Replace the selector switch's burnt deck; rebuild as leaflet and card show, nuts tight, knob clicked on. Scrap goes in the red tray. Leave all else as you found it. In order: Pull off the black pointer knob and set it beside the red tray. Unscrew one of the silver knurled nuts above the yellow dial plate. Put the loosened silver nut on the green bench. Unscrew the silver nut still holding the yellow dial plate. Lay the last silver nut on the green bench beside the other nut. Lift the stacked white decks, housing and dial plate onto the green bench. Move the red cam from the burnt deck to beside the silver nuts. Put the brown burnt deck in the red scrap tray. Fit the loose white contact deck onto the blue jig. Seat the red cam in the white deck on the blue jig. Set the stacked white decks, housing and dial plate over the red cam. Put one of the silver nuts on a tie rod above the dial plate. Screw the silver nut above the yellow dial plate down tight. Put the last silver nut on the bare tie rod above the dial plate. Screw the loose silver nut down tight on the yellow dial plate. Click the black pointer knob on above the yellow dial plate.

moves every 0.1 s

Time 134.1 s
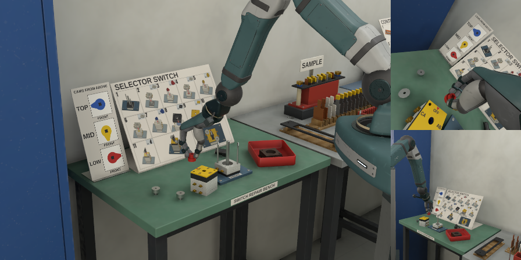C521 R497661631499600500421499562011t515533624i524559626m507559625e553532591

R541476527500510500500t501508498i499496498m499497499
R541476527500511500500
R541477528500511500500
R540482527500511500500
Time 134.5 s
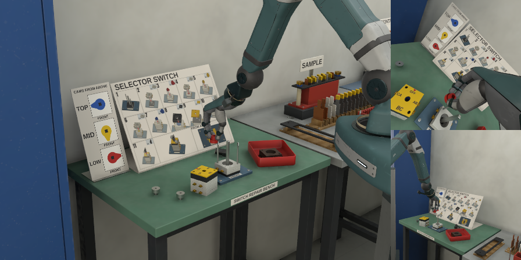C521 R514651642498600500432498574011t515533624i524559625m506559625e566523592

R537489524500510499500
R525501517500506499500
R513511509500503499500t501506499i500496499
R505510504t501505499m500498499
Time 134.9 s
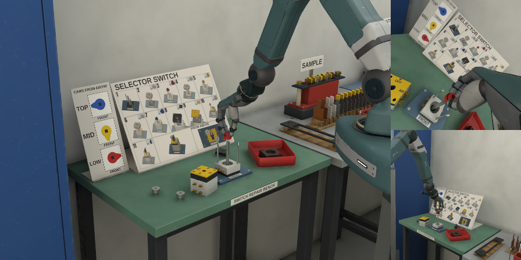C521 R523652647499600500438499579011t515533624i524559625m506559625e571521594

hold
Ri499497499
hold
hold
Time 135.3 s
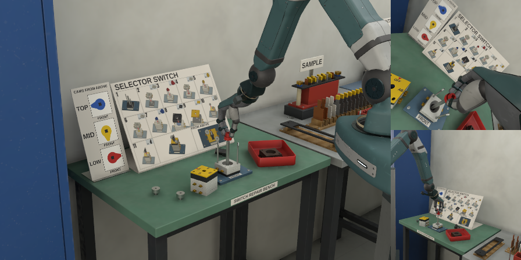C521 R523652647499600500438499579011t515533624i524559625m506559625e571522595

R500503500
R501505500
R501506500
R500506500
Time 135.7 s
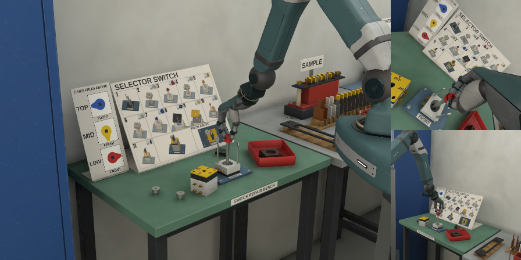C521 R524654647499600500438499579011t515533624i524559625m506559625e570523596

R500505500
R500505500
R500504500
hold
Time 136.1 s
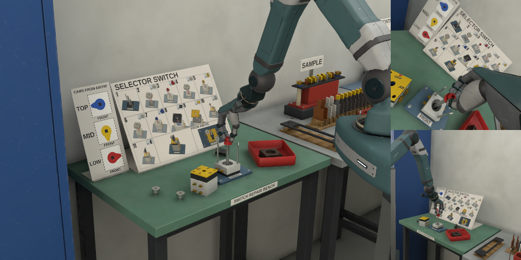C521 R524656647499600500438499579011t515533624i524559625m506559625e569524597

hold
R500503500501498499500
R499507500502497499500
R499510500t499505498
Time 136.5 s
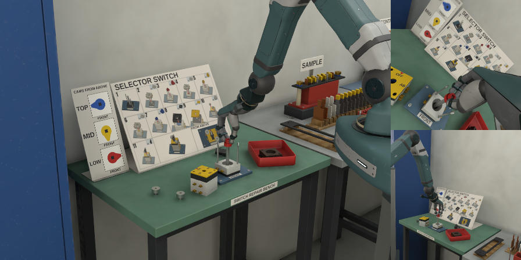C521 R523658647500600502436499577011t516533624i524559625m506559625e568525598

R499512500501499500500
R500514500
R500515500
R500516500
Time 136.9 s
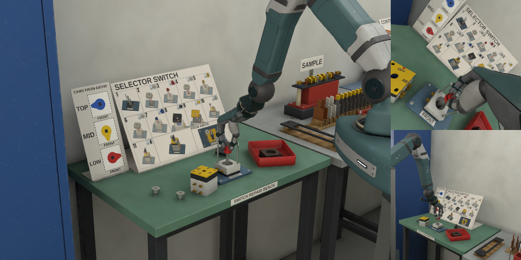C521 R523664647500600502436498577011t515532624i524559625m506559625e566529601

R500516500
R500516501
R500515500
R500515500t500507499
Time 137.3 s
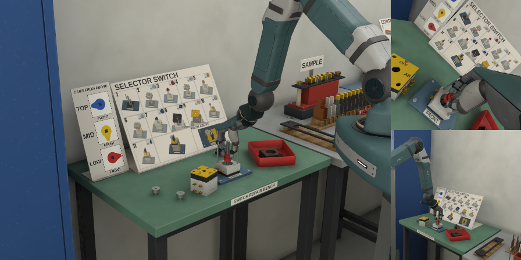C521 R523671647500600502436498577011t515532624i524559625m506559625e563534604

R500515500
R500512500t500507498
R500508500t500505499
Rt500502500i500499500m500499500
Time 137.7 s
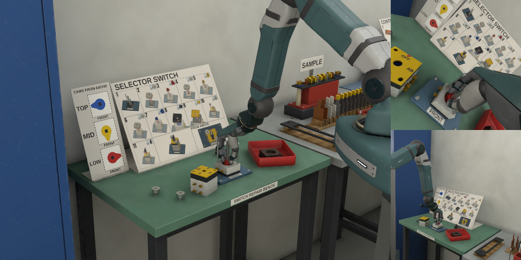C521 R523675647500600502436498577011t515532624i524559625m506559625e561538606

Rt500499500i500501500m500501500
Rt500497500i500503500m500503500
R500501500t500495500i500505500m500505500
Rt500491500i500510500m500509500
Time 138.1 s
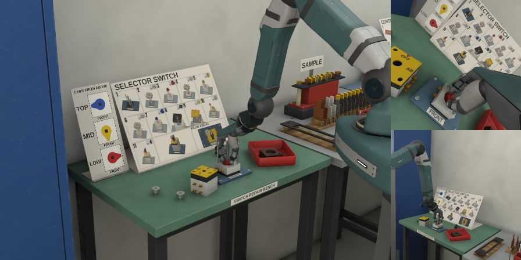C521 R523675647500600502436498577018t515530624i524563625m506563625e561539606

R500501500t500490500i500508500
Rt500491500
Rt501493500i500501500
hold
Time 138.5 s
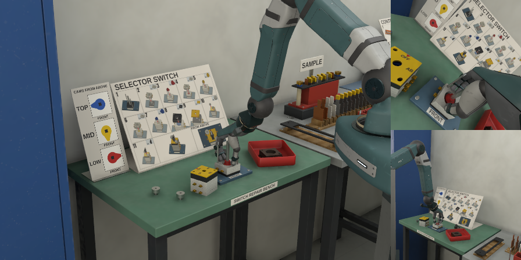C521 R523675647500600502436498577033t515521624i524569625m506569625e561539606

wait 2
Rt500503500
Rt500505500
hold
R500499500t500503500i500498500m500499500
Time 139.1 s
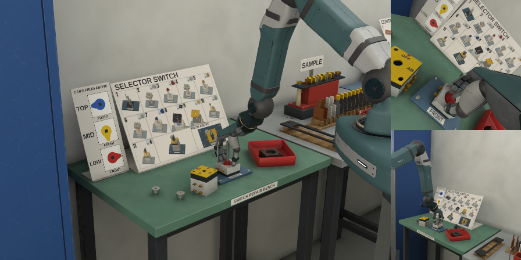C521 R523675647500600502436498577032t516522624i524569625m506569625e561539606

R500490501t500506499i499497499m500498499
R500479500t500507499i499497499m500497499
R500469500t499501500i500502500m500501500
R500464500t499491501i501509501m500509501
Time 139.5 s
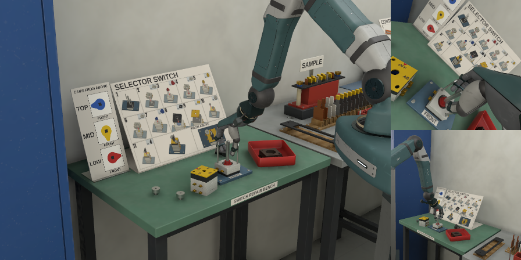C521 R523665647500600502436498577027t515526624i523568625m506568624e564532603

R500462500t500479501i501521501m500521501
R498461498500499499500t500480500i500519500m500519500
R490464485499496499500m500512500
R480469472499493500500
